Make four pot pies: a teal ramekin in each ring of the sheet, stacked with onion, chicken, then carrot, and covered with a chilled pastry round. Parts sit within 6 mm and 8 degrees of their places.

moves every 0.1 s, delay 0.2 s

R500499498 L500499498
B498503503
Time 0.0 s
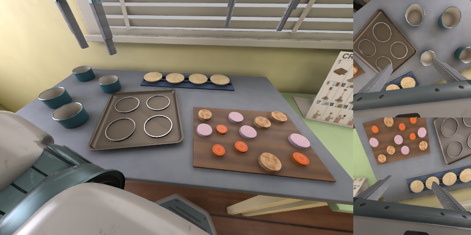C547 R552515356500600500410500544128e571469276 L430531358500600500410500544128e373482297

B493512511
R499499498 L499499499 B486525522
B478536533
B472545541
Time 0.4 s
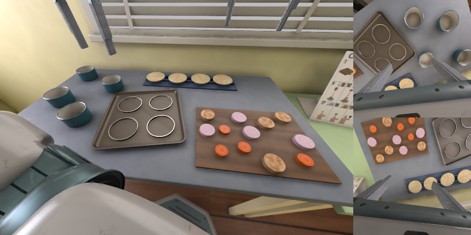C547 R552515356499600500410499544128e571469275 L430531358499600500410500544128e373482298

B469550546
B468552548
B468550548
B470547544
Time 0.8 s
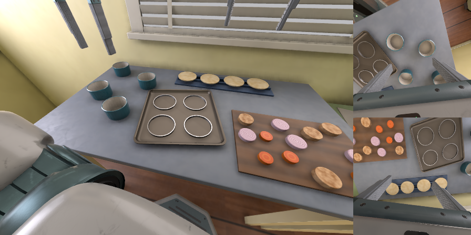C547 R552514356500600500410500544128e571469276 L430531358500600500410501544128e373482297

B475540538
B481531530
B488520520
B495509508
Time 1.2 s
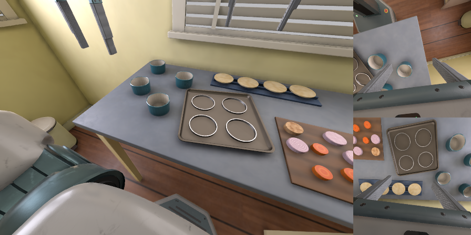C547 R553514356501600500410501544128e573469276 L431531358501600500410501544128e375482298

hold
hold
hold
hold
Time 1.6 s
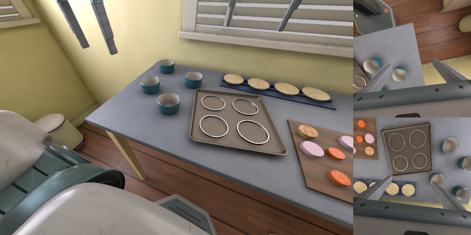C547 R553515356500600500410500544128e571469276 L431531358500600500410500544128e374481298

hold
hold
hold
hold
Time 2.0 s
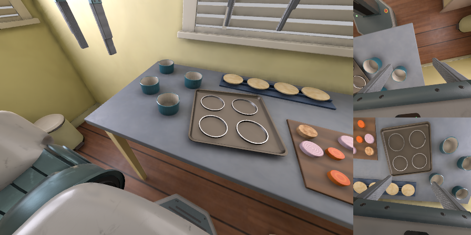C547 R552514356500600500410500544128e571469276 L430531358500600500410500544128e373482297

hold
hold
hold
R501496498e499499503 L501495498e501497502
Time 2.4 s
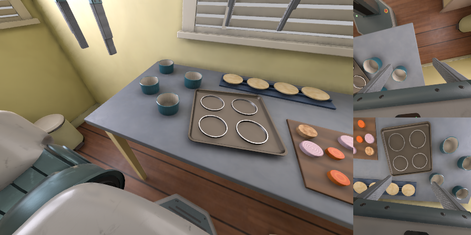C547 R552515356500600500410500544128e571469276 L430531358500600500410500544128e373482297

R501490498e499493503 L501490498e501491502
R501482498e499485503 L501482499e501483502
R500475498e498480503 L500475499e501477502
R500469498e497478504 L500469498e502473501
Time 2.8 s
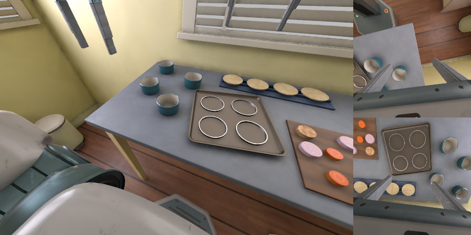C547 R553514356500600500410500544128e571469276 L430531358500600500410500544128e373482297

R500469498e496477505 L500468498e502472501
R501469499e497477504 L501468498e502472501
R501472499e498476504 L501471499e502472502
R501472498e499476503 L501472499e501473502
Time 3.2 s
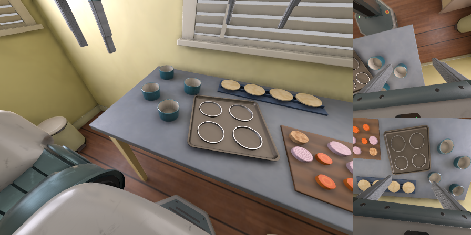C547 R552513356500600500410500544128e570469276 L430529358500600500410500544128e374481297

R501473498e499476503 L500473498e501474502
R501473498e499476503 L500473498e501474501
R500473498e499476503 L500473498e501474501
R500474498e499476503 L501473498e501474502
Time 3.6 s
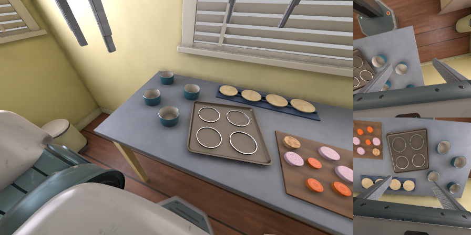C547 R553513356500600500410500544128e570469276 L430529358500600500410500544128e374481297

R500474498e499476503 L501473498e501474502
R501474498e499476503 L501474499e501475502
R501474498e499476503 L500474499e501475502
R501474498e499476503 L500474499e500475502
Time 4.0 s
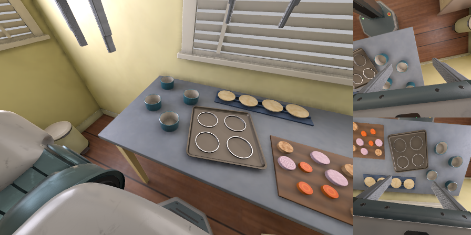C547 R552513356500600500410500544128e570469276 L430529358500600500410500544128e374481297

R500477498e500476502 L500476498e499476503
R500483498e501479502 L501482498e499480503
R500490498e500488502 L501490498
hold
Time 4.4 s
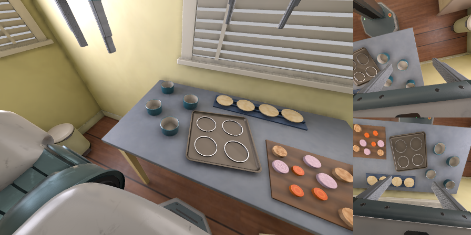C547 R552514356500600500410500544128e571469276 L430530358500600500410500544128e373482297

hold
hold
hold
hold
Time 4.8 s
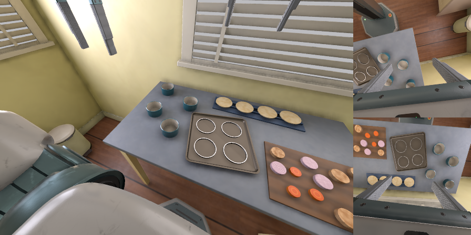C547 R552515356500600500410500544128e571469276 L430531358500600500410500544128e373482297

L500498498
R501499498 L499499498
L497501498500499499500
L494503498500497499500
L490506498500496498500
L487509497499495498500
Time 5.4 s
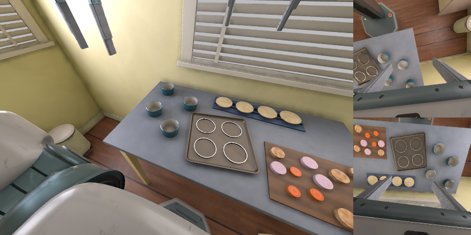C547 R552515356500600500410500544128e571469276 L430532358501600500410501543128e373482297

L485512496499494498500
L484515496499493497500e485517496
L483518496499492497500e483520495
L483521495498492496500e481524496
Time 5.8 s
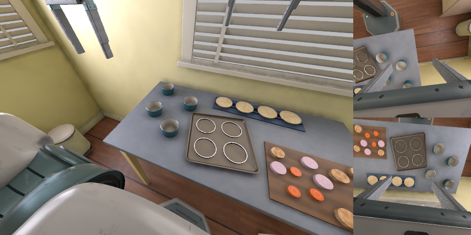C547 R553514356500600500410500544128e571469276 L424536357504600499407504536128e367488296

L483525495497492495500e480529498
L485529495497492495500e479534499
L487533495496491495500
L491535494496492495500
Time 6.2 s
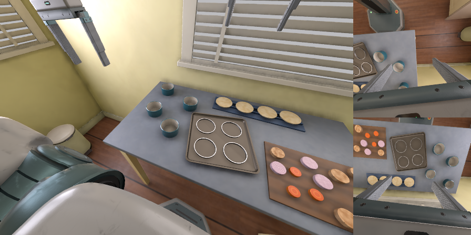C547 R553515356500600500410500544128e571469276 L419543356509600497405510528128e362495294

L495538494495492495500e483543506
L500540494495493494500e485547509
L506542495495494494500e487549511
L512542495495495495500e491549515
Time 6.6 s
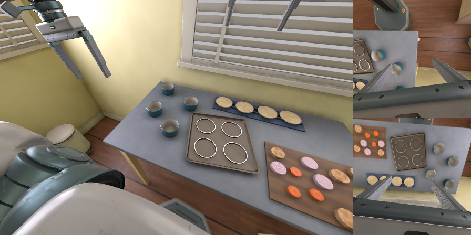C547 R553515356500600500410500544128e571469276 L416558355517598493403518516128e353513295

L518542495495497495500e495551519
L525541495494498496500e500550524
L531539495495499496500e505549528
L537537494495500497500e509548532
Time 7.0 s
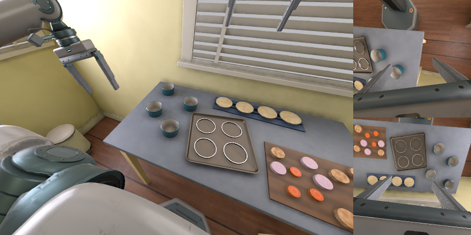C547 R553515356500600500410500544128e571469276 L421573353524596488404526511128e351530300

L542534494496502497500
L546530493496503498500
Re499503503 L549526493497504499500e523537539
L550523492498505500500e528530541
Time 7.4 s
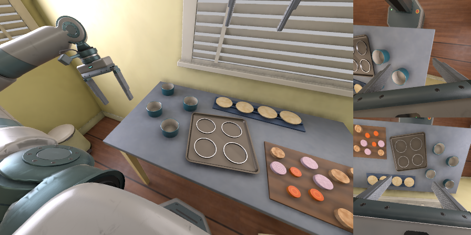C547 R553515356500600500410500544128e571469276 L435586352527594482405530510128e355545311

L552519491500506501500e531523541
L554516489501507501500e535518542
L551511489502508502500e537512541
L548508488503508503500e538506539
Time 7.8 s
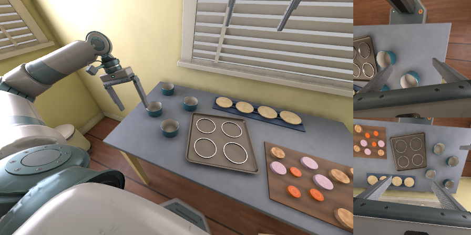C547 R553515356500600500410500544128e571469275 L452593350525594479406529516128e364555325

L546506488503508504500e539501538
L542504488504507504500e538497534
L539502488505507504500e539493532
L535500488506507504500e536490528
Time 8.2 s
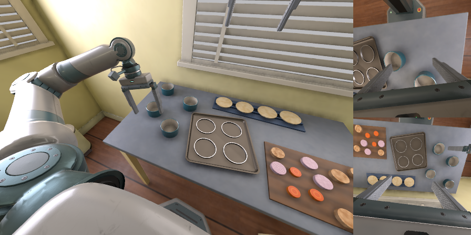C547 R552515356500600500410500544128e571469275 L466596347520596479406524525128e374556335

L531499488507506505500e535487526
Re497503504 L528498489507506505500e535484523
L524499490507505505500e533482521
L521498491507505505500e529481517
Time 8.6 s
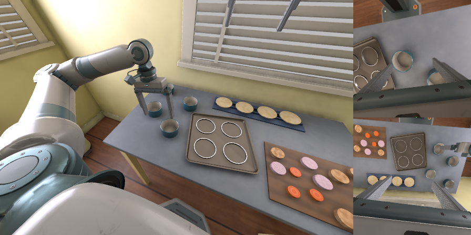C547 R552515356500600500410500544128e571469275 L479597343511598486407516534128e390551348

L517498492507504505500e527483515
L514497493506504504500e526485512
L512497495506503504500e522484510
L510498495505503503500e518485507
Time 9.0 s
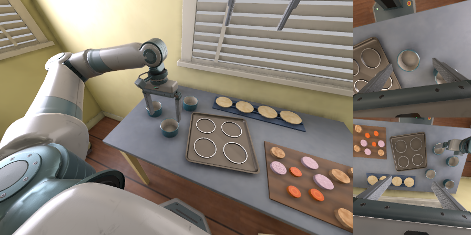C547 R552515356500600500410500544128e571469275 L485596340505600493409507540128e400545353

L508497496504502503500e515487506
L505497497503502502500e511492504
L504498497503501501500e508495503
L502499497502501501500e506498502
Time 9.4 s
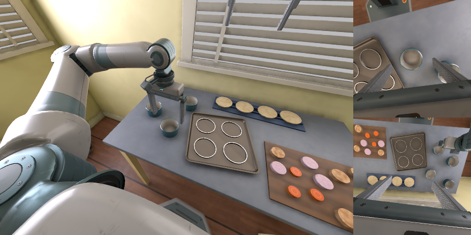C547 R552514356500600500410500544128e570469275 L488595340501600498410501543128e405540356

Le503498501
hold
hold
hold
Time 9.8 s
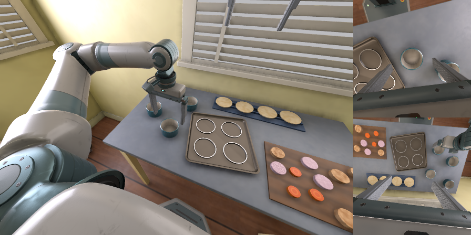C547 R552514356500600500410500544128e571469275 L489596339500600500410500544128e407539356

hold
hold
L501498498
hold
L501498498
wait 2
R506506492500500500460e513500497 L500510498500500500480
R513514485500500500460e528498490 L501520498
R521523475500500500460 L501525498
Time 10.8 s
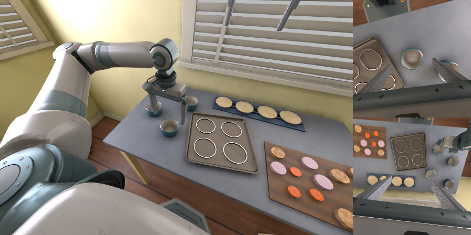C547 R552515356500600500410500544128e571468275 L489595339500600500410500544127e407539356

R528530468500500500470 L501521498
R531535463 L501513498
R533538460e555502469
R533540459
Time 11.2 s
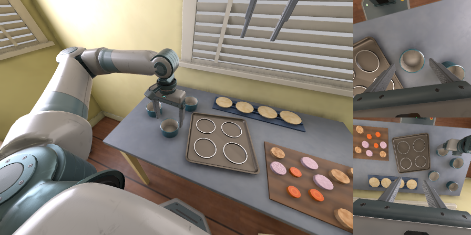C547 R559523348501600500410501544062e587465265 L489603339500600500410500544108e407543356

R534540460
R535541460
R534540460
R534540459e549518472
